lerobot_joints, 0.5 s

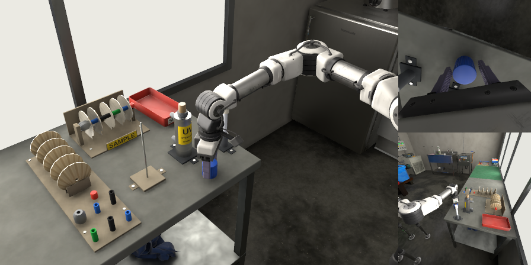R joints 32 88 -98 103 -93 83 -126, 711 167 810, 0 0 -100, -30 96 0, 62. Torso joints 615. Base. Camera 258 874 1572, 46 -66 -60, -82 -57 -1
{"j1.pos": 31.9, "j2.pos": 88.4, "j3.pos": -97.8, "j4.pos": 103.0, "j5.pos": -93.1, "j6.pos": 82.6, "j7.pos": -125.9, "grip.pos": 56, "t1.pos": 614.8, "forward.pos": 0.0, "left.pos": 0.0, "turn_left.pos": 0.0}

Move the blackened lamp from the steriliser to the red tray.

{"j1.pos": 33.3, "j2.pos": 90.3, "j3.pos": -95.6, "j4.pos": 105.3, "j5.pos": -92.5, "j6.pos": 82.8, "j7.pos": -125.1, "grip.pos": 56, "t1.pos": 615.0, "forward.pos": 0.2, "left.pos": 0.0, "turn_left.pos": 0.0}
